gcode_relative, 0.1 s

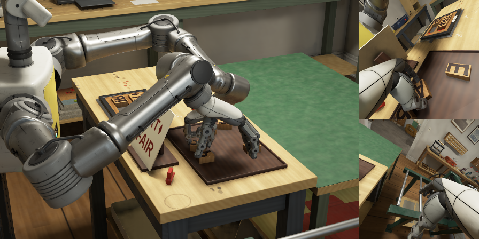R 560 -389 267, 0 0 -100, 100 0 0, 104, tips 9 -10 133, 25 112 135, 7 113 135, -11 113 131. L 560 100 31, 0 0 -100, 95 -31 0, 29, tips 13 -18 134, 16 -80 135, 7 -47 78, -11 -44 70. Base. Camera 355 -1580 928, 8 90 -44, 100 -9 0

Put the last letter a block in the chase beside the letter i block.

T2 G91 G1 X-0.5 Y0.3 Z5.9 A0.0 B0.0 C0.0 S13.0
T2 M100 (thumb) 0.1 -3.3 -1.1
T2 M100 (index) 0.2 3.1 -1.4
T2 M100 (ring) 0.0 0.0 -1.6
